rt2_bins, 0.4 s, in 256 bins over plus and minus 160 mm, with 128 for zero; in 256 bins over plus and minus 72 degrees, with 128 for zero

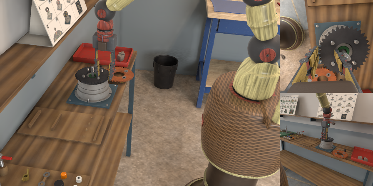R 638 -12 120, 1 0 -100, 100 -3 1, 45. Base. Camera 373 1166 800, 7 -84 -54, -99 -12 6

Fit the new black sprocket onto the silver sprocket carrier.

0 128 128 128 128 128 128 138 128 128 128
